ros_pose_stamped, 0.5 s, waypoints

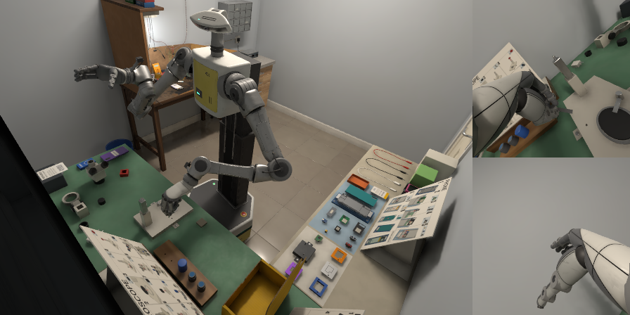R 611 -5 555, 66 75 4, 71 -65 27, 104, tips 9 -10 133, 25 112 135, 7 113 135, -11 113 131. L 538 376 110, 25 7 -97, -97 -4 -25, 1, tips 17 -42 134, 26 -63 135, 7 -57 134, -11 -46 61. Base. Camera 792 1043 956, -52 -59 -62, -78 62 7
right_pose: {position: {x: 0.6113, y: -0.0048, z: 0.5550}, orientation: {x: -0.587, y: -0.369, z: -0.692, w: 0.202}}
right_gripper: {position: 0.1037}
right_thumb: {thumb_x: 0.0088, thumb_y: -0.0099, thumb_z: 0.1331}
right_index: {index_x: 0.0249, index_y: 0.1122, index_z: 0.1349}
right_middle: {middle_x: 0.0065, middle_y: 0.1127, middle_z: 0.1353}
right_ring: {ring_x: -0.0114, ring_y: 0.1131, ring_z: 0.1314}
left_pose: {position: {x: 0.5381, y: 0.3756, z: 0.1101}, orientation: {x: -0.719, y: 0.683, z: -0.066, w: 0.111}}
left_gripper: {position: 0.0013}
left_thumb: {thumb_x: 0.0172, thumb_y: -0.0423, thumb_z: 0.1339}
left_index: {index_x: 0.0257, index_y: -0.0625, index_z: 0.1352}
left_middle: {middle_x: 0.0069, middle_y: -0.0571, middle_z: 0.1343}
left_ring: {ring_x: -0.0106, ring_y: -0.0464, ring_z: 0.0608}
base: {forward: 0.0000, left: 0.0000, turn_left: 0.000}

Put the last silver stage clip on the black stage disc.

right_pose: {position: {x: 0.6123, y: -0.0044, z: 0.5544}, orientation: {x: -0.587, y: -0.369, z: -0.692, w: 0.201}}
left_pose: {position: {x: 0.5223, y: 0.3433, z: 0.0767}, orientation: {x: -0.799, y: 0.602, z: -0.002, w: 0.005}}
left_gripper: {position: 0.0000}
left_thumb: {thumb_x: 0.0162, thumb_y: -0.0503, thumb_z: 0.1313}
left_index: {index_x: 0.0240, index_y: -0.0545, index_z: 0.1323}
left_middle: {middle_x: 0.0069, middle_y: -0.0572, middle_z: 0.1346}
left_ring: {ring_x: -0.0106, ring_y: -0.0458, ring_z: 0.0608}
